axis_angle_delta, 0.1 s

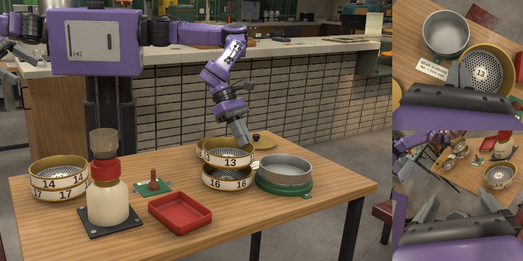R 487 -112 281, 2 85 -52, 92 -22 -33, 94. L 565 521 105, 42 41 -81, 69 -72 -1, 6. Base. Camera 1564 365 491, -94 2 -34, 1 100 2

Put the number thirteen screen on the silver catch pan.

right position: 0.0 0.0 0.0
left position: 0.0 0.6 1.1; rotation: -0.48 -0.88 0.00 0.4; gripper: 0.0
base: 0.0 0.0 0.0
